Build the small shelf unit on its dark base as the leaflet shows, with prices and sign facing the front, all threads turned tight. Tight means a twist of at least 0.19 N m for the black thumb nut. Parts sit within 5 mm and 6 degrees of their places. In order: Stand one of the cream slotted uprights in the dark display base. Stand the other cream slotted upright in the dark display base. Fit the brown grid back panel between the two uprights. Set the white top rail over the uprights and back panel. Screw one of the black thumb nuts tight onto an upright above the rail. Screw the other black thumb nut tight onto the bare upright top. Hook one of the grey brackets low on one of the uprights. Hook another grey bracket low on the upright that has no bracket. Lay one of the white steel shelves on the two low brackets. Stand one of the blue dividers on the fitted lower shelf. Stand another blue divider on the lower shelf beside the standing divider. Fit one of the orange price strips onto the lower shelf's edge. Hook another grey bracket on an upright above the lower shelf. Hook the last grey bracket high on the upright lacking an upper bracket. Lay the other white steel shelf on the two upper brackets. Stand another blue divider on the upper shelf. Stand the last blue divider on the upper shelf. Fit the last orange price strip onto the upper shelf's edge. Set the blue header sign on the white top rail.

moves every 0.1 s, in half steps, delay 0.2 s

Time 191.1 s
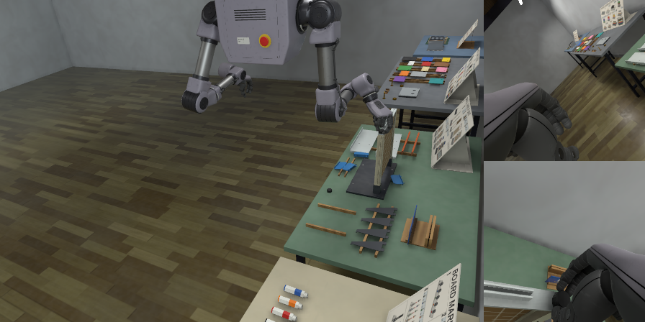C529 R638688630500600500558500419021t514528624i522564625m505565625r488543556l472540550e570641588 L490665728504596527442524422025t515473624i522433625m505434625r489460566l473462559e438631625

Rt501495500r500499505l501498506
Rr500499505l501498505
R500500500500470500500r500499505l500499504
R500500498500428500500r500499504
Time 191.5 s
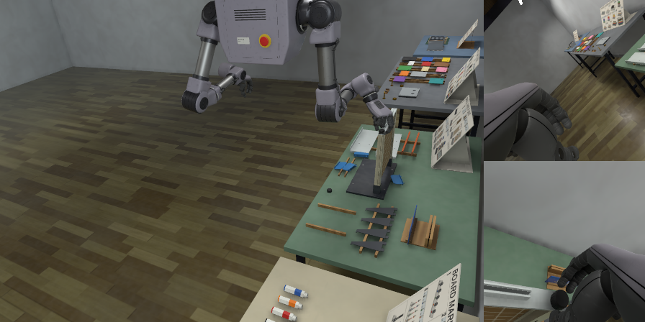C529 R638688630500600500558500419033t514523624i523571625m505571625r488542560l473538555e570641588 L490665728504596527442524422025t515473624i522433625m505434625r489460566l473462559e438631625

R498502496500402500500r500499503l500500502
R500500498500392500500
R500500500502392500500
R500498500502390500500i500501500
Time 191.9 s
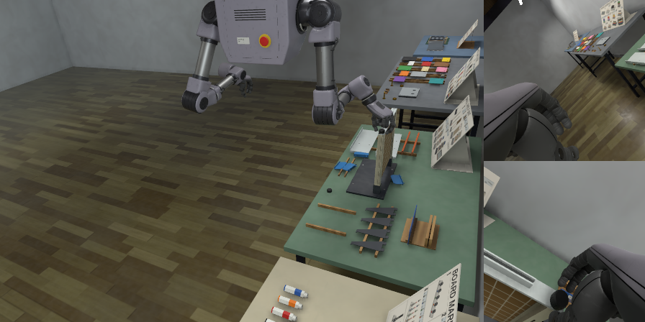C529 R638689629499600499587500450035t515522624i523572625m505572625r489540565l473537559e565640578 L490665728504596527442524422025t515473624i522433625m505434625r489460566l473462559e438632625

R500498500502390500500
R500498502502394500500
R498500500502392500500
R498500500502392502500
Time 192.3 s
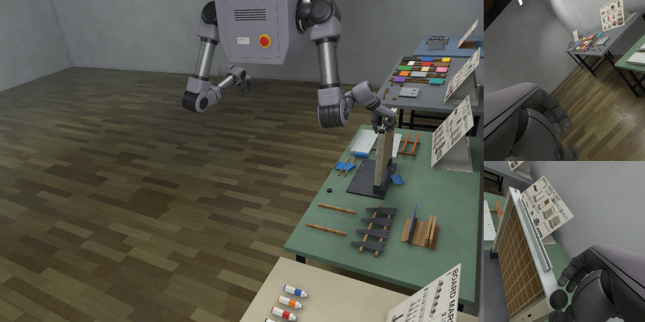C529 R638689629500600499597501526035t515522624i523572625m505572625r489540566l473537559e569632556 L490665728504596527442524422025t515473624i522433625m505434625r489460566l473462559e438631625

R498498500502392502500
R498500500502394502500
R498500502502400502500
R500500502502402502500
